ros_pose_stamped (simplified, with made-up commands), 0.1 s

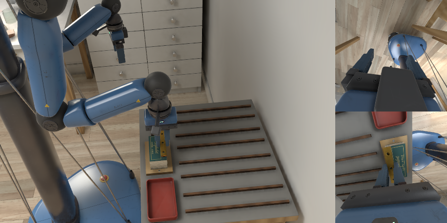R 311 -274 83, 0 0 -100, -98 22 0, 18. L 281 280 90, 0 0 -100, 0 -100 0, 94. Base. Camera 143 -1017 880, 19 73 -66, 95 -29 -5
right_pose: {position: {x: 0.3113, y: -0.2743, z: 0.0833}, orientation: {x: 0.624, y: -0.781, z: -0.001, w: 0.001}}
right_gripper: {position: 0.0178}
left_pose: {position: {x: 0.2808, y: 0.2802, z: 0.0903}, orientation: {x: -1.000, y: 0.000, z: 0.000, w: 0.000}}
left_gripper: {position: 0.0940}
base: {forward: 0.0000, left: 0.0000, turn_left: 0.000}

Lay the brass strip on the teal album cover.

right_pose: {position: {x: 0.3100, y: -0.2734, z: 0.0827}, orientation: {x: 0.623, y: -0.782, z: 0.000, w: 0.000}}
right_gripper: {position: 0.0147}
left_pose: {position: {x: 0.2811, y: 0.2800, z: 0.0902}, orientation: {x: -1.000, y: 0.000, z: 0.000, w: 0.000}}
base: {forward: 0.0002, left: 0.0000, turn_left: 0.000}
